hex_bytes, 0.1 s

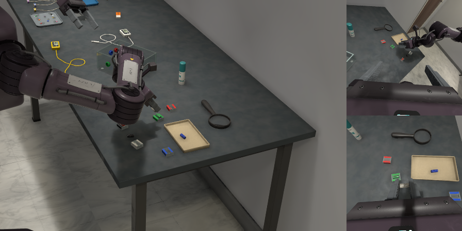R -18 1085 1732, 51 80 32, 53 0 -85, 23. L -270 863 1905, 62 60 -52, -34 -39 -86, 110. Camera 1172, 2 54 84, 100 -4 0

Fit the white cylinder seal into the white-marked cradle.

73188576F8257DC7BED57800800800800800800000
